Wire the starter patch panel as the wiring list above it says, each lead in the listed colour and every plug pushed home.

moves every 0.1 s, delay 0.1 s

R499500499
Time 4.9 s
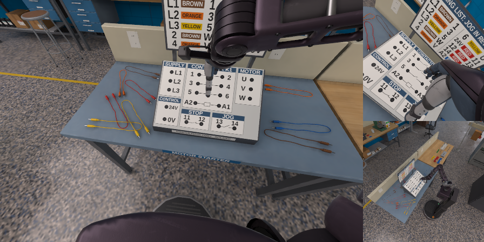C556 R520566330500600500510500599081t513490603i518589604m503590605r489590602l476588586e580508282 E506555

Rm500499500
Ri498500500m500484499r500491501l500498501
Ri496500500m500463488r500464495l502480506
Ri496500500m501453468r502447473l505455497
Ri497500500m502465463r502458456l506449473
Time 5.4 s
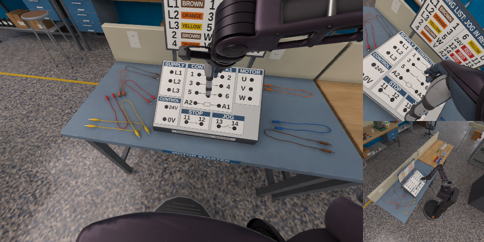C556 R520566330500600500510500599073t513490603i515589604m503561599r489564601l478575591e581508282 E506555

Rm501485474l503469461
Rl502491469
Rm500499495l500500489
Rm500500496r500500496l501500496
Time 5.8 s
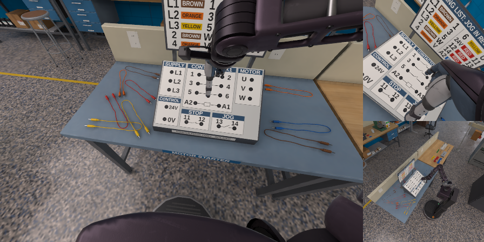C556 R520566330500600500510500599061t513489603i513589604m505537566r491534559l482533553e581508282 E506555

R500499502r500500498
R507500512502500501500r500500498
R521502528504500502500r500500498l500500499e518520501
R543507545507501502500e530534500
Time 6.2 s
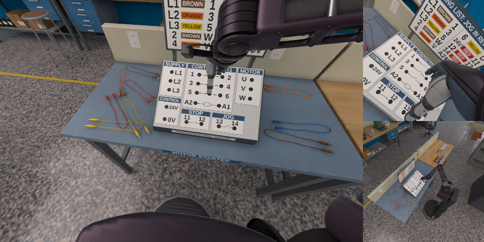C555 R523566333499600502510499599061t513489603i513589604m505537563r491533557l482533551e582508282 E506555

R571516557509503499500e539546495
R604530560510506493500e544554487
R637546548508510485500e546559476
R666562523503513476500e545561465
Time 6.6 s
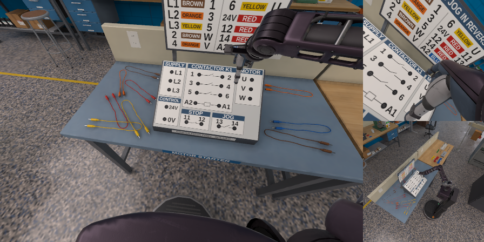C556 R555574356504599512515487598061t513489603i513589604m505537563r491533555l482533550e596525280 E506555

R680570488496514469500e539556457
R681569453489513464500e533547450
R664558427483511464500
R637543416479509467500
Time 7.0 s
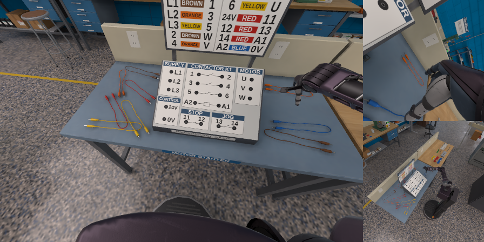C556 R628601349546589500526486596061t513489603i513589604m505537563r491533555l482533550e611547264 E506555

R600526423480506474500
R561513445486503482500
R528504472493502491500
R507500492
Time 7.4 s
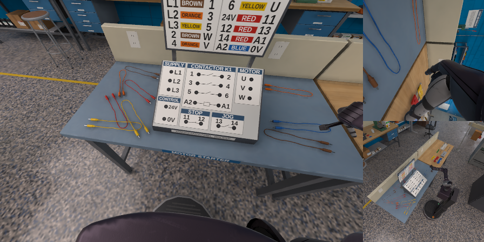C555 R665611322570567478531499595061t513489603i513589604m505537563r491533555l482533550e617554249 E506555

hold
hold
hold
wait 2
R497499500
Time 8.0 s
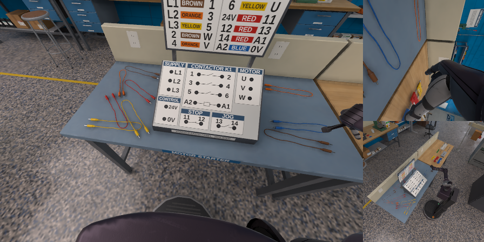C555 R666610321571567477531500595061t513489603i513589604m505537563r491533555l482533550e617554248 E506555

R497498500
hold
hold
hold
R499510499t500501500i500499500
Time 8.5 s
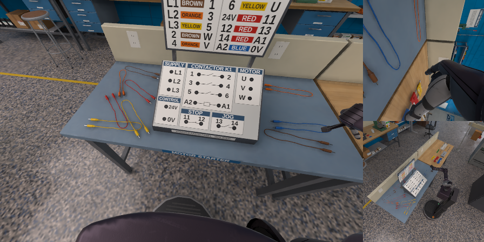C556 R666610321571567477531500595061t513489603i513589604m505537563r491533555l482533550e617554248 E506555

R499522499499500499500t500512503i500489503m500500499r500500499l500500499
R500533499t500504501i500494501m501500500r500501500l501500500
R500538500t500510502i500490502m500500499l500500499
R499539499t501525501i501476501m500500498r500501498l500500498
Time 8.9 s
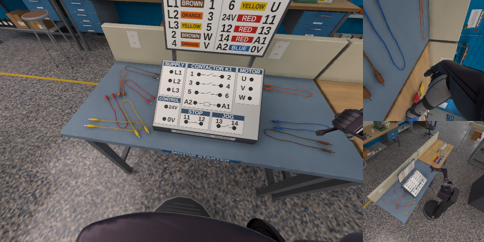C555 R666618321571566476532500595050t513496605i513581606m505537562r491534555l482533550e616556251 E506555

R499537499t500508499i500492499m500500501r500500501l500500501
R499530499t500503498i500497498m500500501r500500501l500500501
R499523499t499499498i499499498
R499512499t499508500i499493500
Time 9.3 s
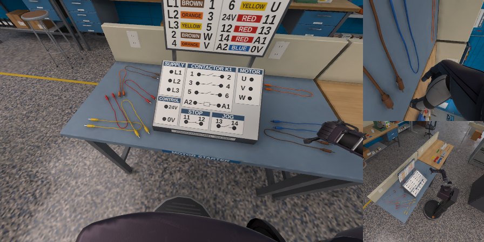C556 R666633321571566476532500595031t513509605i513568606m505537562r492534555l482533550e614563257 E506555

R499504499t500511500i500495500
Rt500504500i500495500
R499499500t500504500i500495500
Rt501507499i501492499m500500499r500500499
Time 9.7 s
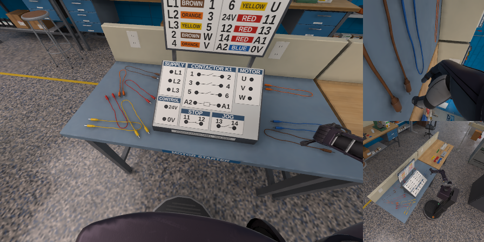C556 R667637321571566476532500595020t513517605i513563605m505537562r491534556l482533550e613565258 E506555

Rt502524493i503478493m500500498r500500498l501500498
Rt501507498i501493498m501500500r500499500l501500500
R500503500502500500500t499495501i499505502m500500501
R504511500505500501500r500500501l500500501
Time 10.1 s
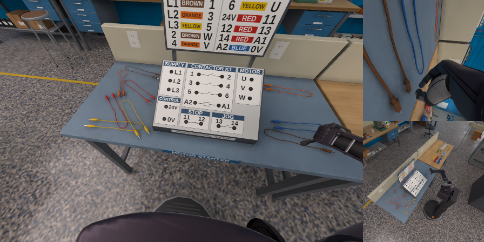C556 R667637321571566476531500595000t514532601i515546601m505537561r492534555l482533549e613565258 E506555

R505516500505501501500
R503516500t500498501
R500513501502500500500
R499511500
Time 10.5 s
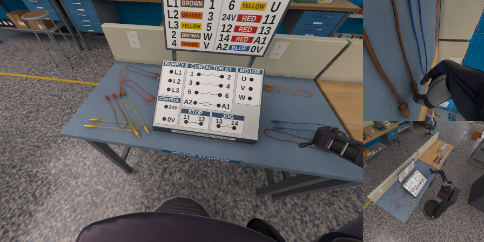C556 R668642321570568479532496595013t512521604i513557606m505537562r492534556l482533550e611569260 E506555

R498508499
R499507499
Rt504499501
Rt505499501
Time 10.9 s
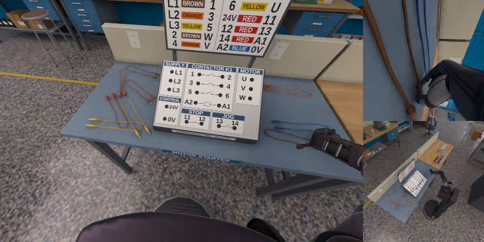C555 R669644322571568480532494594012t509522604i512558606m505537562r492534556l482533550e611572262 E506555

Rt506499500
Rt507499500
R500503500t508499500
R500501500t506504501i501494500
Rt504504501
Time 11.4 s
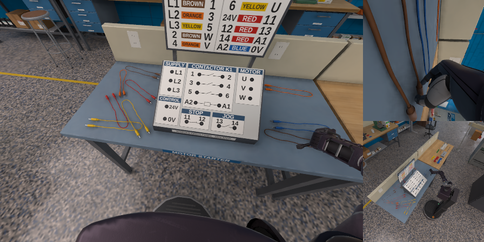C555 R669644322571568480532494595013t509521604i512557605m505537562r492534556l482533550e611571262 E506555

R499501499t503506500i500494500
Rt503507500i501493500
Rt503507499i501492499
Rt502506500i501490499
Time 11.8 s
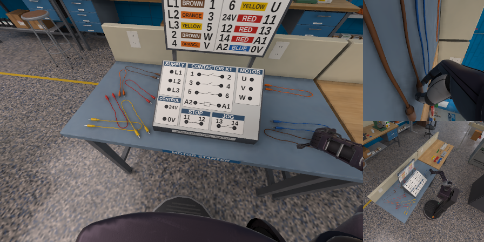C555 R669644322571568480532494595006t510526605i512554607m505537562r492534556l482533550e611571261 E506555

Rt502506500i501490499
Rt502502499i501493498
Rt503507497i502489496m500500499r500500499l500500499
Rt503512495i503484493m500500497r500500497l500500498
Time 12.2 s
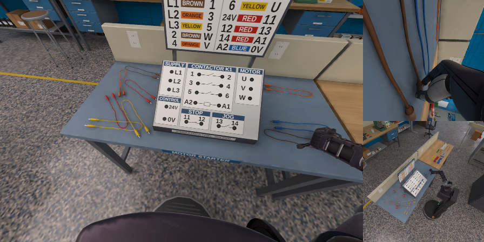C555 R669644322571568480532494595003t511529605i513551607m505537562r492534556l482533550e611571261 E506555

Rt503514495i503483493l501500498
Rm500500497l501501498
Rm500500497r500500498l501501498
Rr500500498
hold
Rm500500497r500500498l500500498
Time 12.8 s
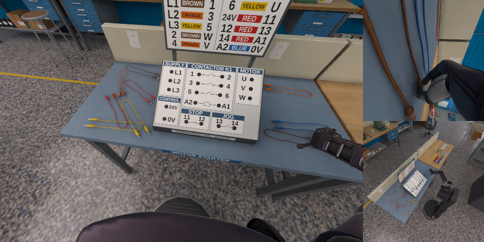C555 R669644322571568480532494595001t511530604i513550606m505537557r492534551l483534546e611571261 E506555

R495494500499500502500t503518493i504478491r500500498
R489481502499499505500t503519493i504477490r500500498l500500498
R481469505498499510500t502517494i503480492m500500498r500501498
R471465508497498515500t502511496i502487495l500501499
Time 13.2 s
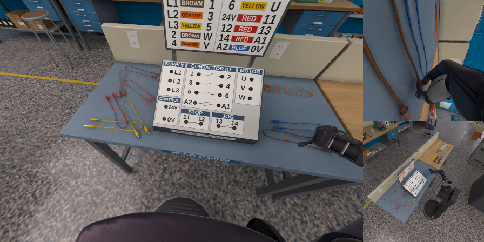C556 R666640322568571480532497595001t511529604i515549606m505537555r492534549l482534544e612568259 E506555

R463467511497497519500t503514495i500485494m500501498l500501499
R459471513497497520500t505516495i498484493r500501499
R458474513497497520500t506518493i501482492l500501499
R458476513496497520500t506521492i504480491
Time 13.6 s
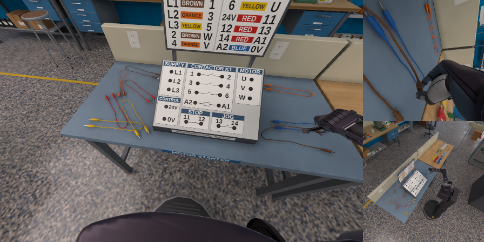C555 R651628327548585479527508596002t511529604i513548606m505538553r492535548l482535543e615559254 E506555

R457477514496496521500t504522491i504479491r499501499e499487507
R456478514497496521500
R457478514498496520500
R459480513499496519500
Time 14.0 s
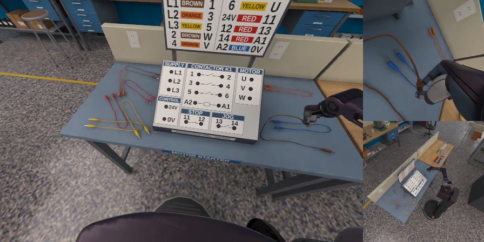C556 R633619332524594476518519596002t512529604i513549606m505538552r491536547l482535543e615554255 E506555

R462481512502494518500
R466482509506491516500
R470484507510489515500
R471485506511489514500
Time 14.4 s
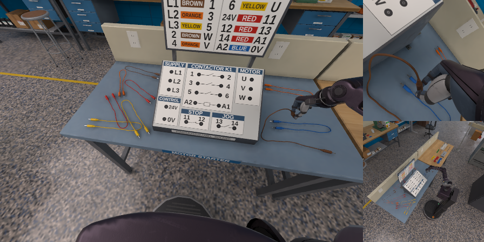C556 R618612337503598482503518598002t512529604i513549606m505538552r491536547l482535543e615552256 E506555

R472486507511489513500
R471486507511489513500t503518493i503481492
R471486508511489514500t503516494i503483493
R471487507511489514500t503514495i501485494
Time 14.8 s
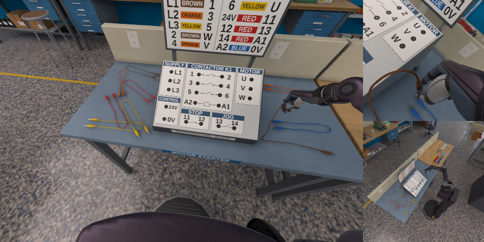C556 R606606340486599496486502599001t511529604i516549606m505538552r491536547l482535543e616553253 E506555

R471487507511489513500t504516495i500483493
R471487508511489513500t504518494i502481492
R471488509511489514500t504517494i503483493e498506505
R471491510511489514500t503515495i502485494e497507508
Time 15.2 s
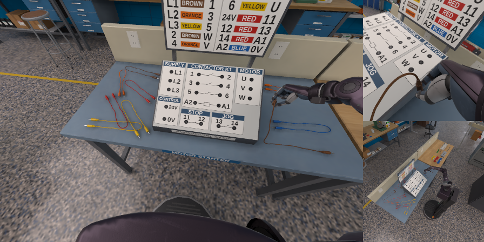C556 R594601344467594507472483594002t512529604i514549606m505538552r491536547l482535543e616555253 E506555

R471494512511489514500t503510497i501490497
R472498515511489513500
R476504517510490512500i502489496
R482513518508492510500t502510497e485530521
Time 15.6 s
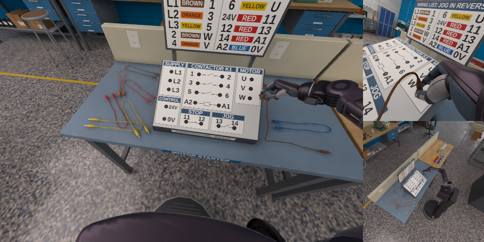C556 R582599349449585514463463585002t512529604i513549606m505538552r491536547l482535543e614560258 E506555

R490514513505496506500t501512496i502487495e488525516
R496509506t501515494i502485494e493515507
R498501501501500500500t501513496i502487496e498504502
R499499498501500500500t502511497i502490497
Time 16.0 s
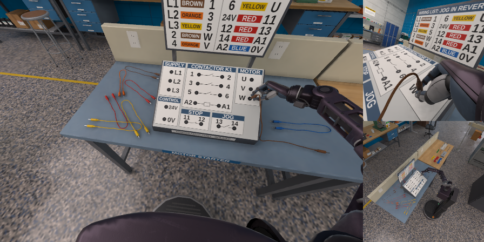C556 R578603354441579516462455581002t512529604i513549606m505538552r491536547l482535543e609569264 E506555

hold
R499499499i502489496
hold
hold
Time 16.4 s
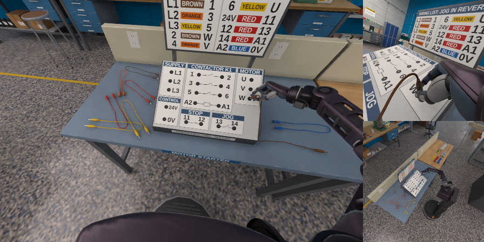C556 R578603354441579517462455580002t512529605i514549606m505538552r491536547l482535543e609569264 E506555

R499499501496501498500
R499499503493502497500
R499500504495502497500e498500505
R499501502
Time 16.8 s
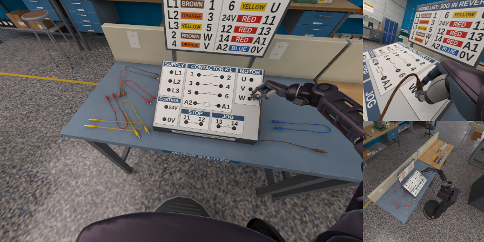C556 R579603355444582513462461584002t512529605i514549606m505538552r491536547l482535543e609568265 E506555

R499503501
R499504502
R499505502
R499505502
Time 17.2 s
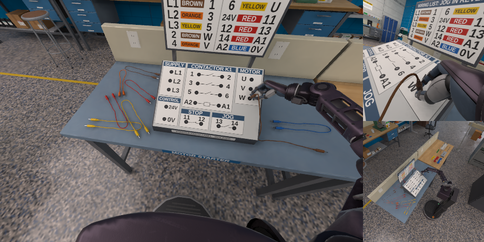C556 R579605356444582513462461584002t512529605i514549606m505538552r491536547l482535543e608569267 E506555

hold
hold
R499499500
hold
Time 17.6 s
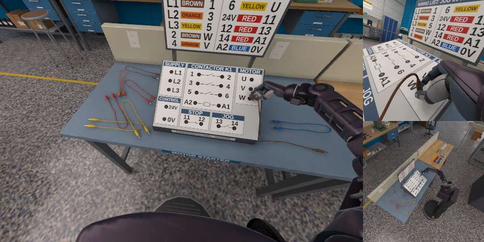C556 R579606356444582513462461584002t512529605i514549606m505538552r491536547l482535543e607570267 E506555

hold
hold
R499501500
R499503500
R498504501
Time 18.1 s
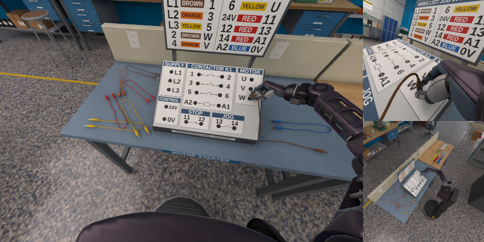C556 R579606357444582513462461584002t512529605i514549606m505538552r491536547l482535543e607570268 E506555

R499504502t501512496
R499505502t501514495i502487495
R500505502t500517494i502485494
R499504502t501518493i503482493
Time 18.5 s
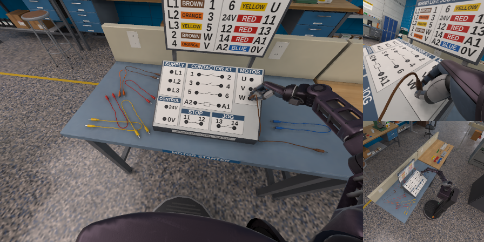C555 R579607357444582513462461584002t513529605i514549606m505538552r491536547l482535543e607571269 E506555

Rt502520492i503481492
Rt502522491i501479490
Rt502521491i497479490
Rt504520491
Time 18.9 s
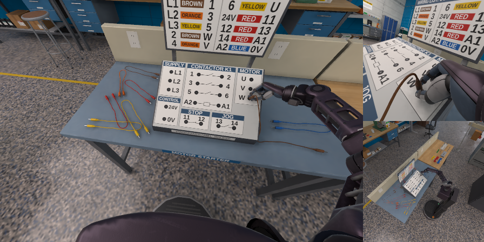C555 R579608358444582513462461584001t511530604i515549606m505538552r491536547l482535543e606571269 E506555

hold
hold
R499500500t502511497i501489496
R498499499t499500500i499500500
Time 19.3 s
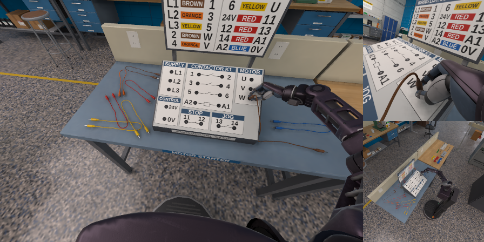C555 R579608358444582513462461584001t512530604i515549606m505538552r491536547l482535543e606571269 E506555

R498498498t499498500i499502500
R498496497500500499500t500496500i499504500
R498490493504503494500t501491500i500510499m500500502r500499502l500499502
R497483489508506489500t502491500i499509499m500499505r500499503l500499503
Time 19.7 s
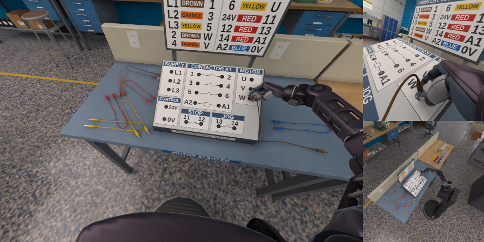C556 R578607357445583513462461584007t511526604i514552606m505538552r491536547l482535543e607571268 E506555

R496482486510507486500t502496500i499506499m500500505r501497504l501498505
R497487486510507486500t501499500i499501500m500500505r500499505l500499502
R498494489511507486500m500500505l500500501
R499500491511507486500i499499500m500499504r500501503l500500501
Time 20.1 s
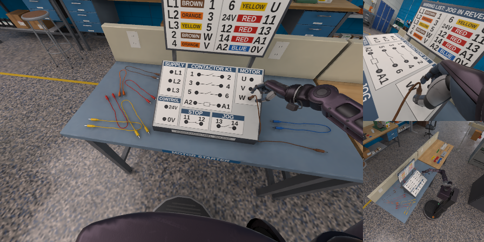C555 R579602352464588530462457582016t512520604i513559605m505537559r492534552l482533547e613564258 E506555

R499504492509506487500m500500502r500500502
R499504493508505489500m500500501e504485492
R499503496505503493500m500500501r500500501l500500501
R499504499l500500501
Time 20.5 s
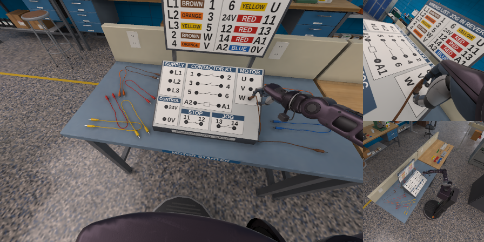C556 R579603350482588544461453579016t512520604i512560605m505537562r492534555l482533548e616560252 E506555

R499508502
R500511504l501500501
R500512506i500498500
R500516507
